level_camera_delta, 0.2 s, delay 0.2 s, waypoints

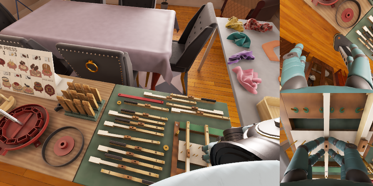R 318 665 149, 2 100 0, -98 2 21, 7, tips 19 -11 131, 19 12 130, -19 11 131, -19 -11 130. L -489 358 19, 0 100 0, 91 0 41, 112, tips 19 66 131, 19 -66 131, -19 -66 131, -19 66 131. Base. Camera 729, 0 79 61, 100 0 0

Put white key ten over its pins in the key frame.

R501500500499500501493t500500500i500500500m500500500r500500500 L500500500500500500500 B500500500
